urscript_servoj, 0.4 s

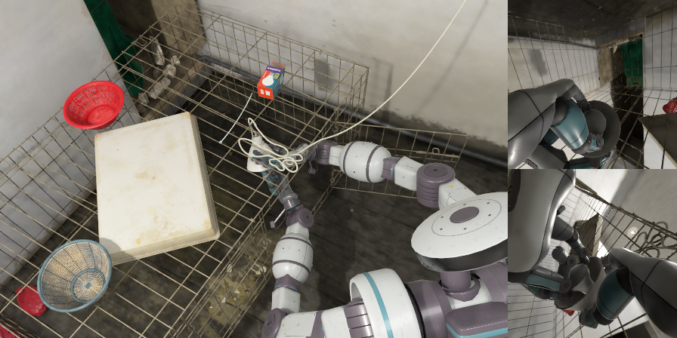R joints 111 -3 -90 39 21 58 -16, 946 359 495, 57 82 4, -72 48 50, 83, tips 22 8 153, 30 116 154, 6 106 155. L joints 61 28 -29 83 80 47 154, 912 362 444, 44 40 81, -90 16 41, 34, tips 22 -21 153, 21 -95 155, 8 -56 79. Torso joints 9. Camera -93 420 1975, 55 -1 -84, -18 -98 -11
servoj([1.9388, -0.0453, -1.5690, 0.6890, 0.3681, 1.0080, -0.2833]) # right
rq_move(78) # right
set_thumb([0.022, 0.008, 0.153]) # right
set_index([0.030, 0.116, 0.154]) # right
set_middle([0.006, 0.106, 0.155]) # right
servoj([1.0692, 0.4872, -0.5129, 1.4545, 1.3881, 0.8137, 2.6842]) # left
rq_move(181) # left
set_thumb([0.022, -0.021, 0.153]) # left
set_index([0.021, -0.095, 0.155]) # left
set_middle([0.008, -0.056, 0.079]) # left
set_torso([0.009])

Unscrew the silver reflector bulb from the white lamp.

servoj([1.9377, -0.0465, -1.5684, 0.6861, 0.3689, 1.0088, -0.2824]) # right
rq_move(110) # right
set_thumb([0.023, 0.021, 0.153]) # right
set_index([0.030, 0.106, 0.155]) # right
set_middle([0.006, 0.104, 0.155]) # right
servoj([1.0768, 0.4549, -0.4985, 1.4173, 1.3597, 0.8544, 2.5758]) # left
rq_move(176) # left
set_thumb([0.022, -0.020, 0.153]) # left
set_index([0.021, -0.096, 0.155]) # left
set_middle([0.008, -0.056, 0.078]) # left
